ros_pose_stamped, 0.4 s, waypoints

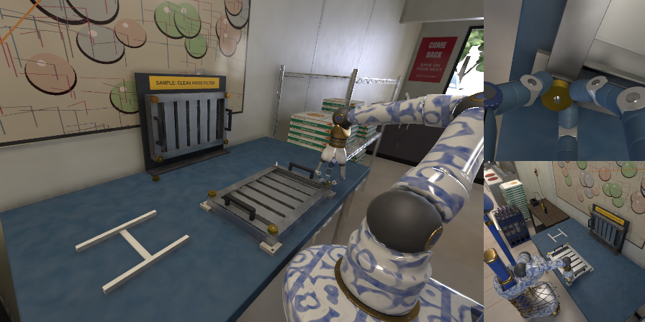R 306 -346 918, 0 0 -100, 98 -20 0, 17, tips 0 -20 147, 8 8 144, -14 13 146. Base. Camera 73 455 1301, 59 -70 -39, -74 -66 7
pose: {position: {x: 0.3061, y: -0.3459, z: 0.9183}, orientation: {x: 0.774, y: 0.633, z: 0.002, w: 0.001}}
gripper: {position: 0.0175}
thumb: {thumb_x: 0.0000, thumb_y: -0.0197, thumb_z: 0.1467}
index: {index_x: 0.0079, index_y: 0.0085, index_z: 0.1436}
middle: {middle_x: -0.0142, middle_y: 0.0126, middle_z: 0.1463}
base: {forward: 0.0000, left: 0.0000, turn_left: 0.000}

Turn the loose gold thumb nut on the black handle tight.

pose: {position: {x: 0.3039, y: -0.3476, z: 0.9190}, orientation: {x: 0.966, y: 0.257, z: 0.003, w: 0.000}}
gripper: {position: 0.0021}
thumb: {thumb_x: 0.0010, thumb_y: 0.0027, thumb_z: 0.1351}
index: {index_x: -0.0092, index_y: 0.0034, index_z: 0.1325}
middle: {middle_x: 0.0033, middle_y: -0.0178, middle_z: 0.1273}
base: {forward: -0.0001, left: -0.0002, turn_left: -0.001}
